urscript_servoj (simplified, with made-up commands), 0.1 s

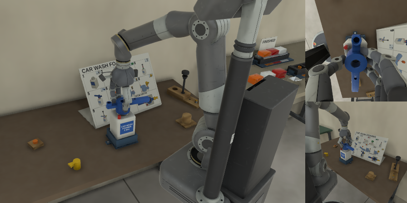R joints -23 5 -19 114 -18 71 6, 494 38 203, 0 0 -100, 92 -39 0, 55, tips 0 -40 175, 30 19 178, 0 38 178, -30 26 178. Torso joints 629. Base. Camera -362 815 911, 56 -64 -52, -73 -69 6
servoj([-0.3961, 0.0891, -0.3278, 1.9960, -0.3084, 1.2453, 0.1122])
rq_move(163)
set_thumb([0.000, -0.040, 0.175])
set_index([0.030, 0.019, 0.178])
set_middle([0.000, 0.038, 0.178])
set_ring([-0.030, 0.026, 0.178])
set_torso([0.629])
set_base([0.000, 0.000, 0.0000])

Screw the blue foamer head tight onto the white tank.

servoj([-0.5019, 0.0912, -0.4379, 1.9996, -0.2976, 1.2415, 0.4825])
rq_move(188)
set_thumb([0.000, -0.015, 0.169])
set_index([0.030, 0.006, 0.173])
set_middle([0.000, 0.023, 0.175])
set_ring([-0.030, 0.011, 0.174])
set_base([0.000, 0.000, 0.0002])
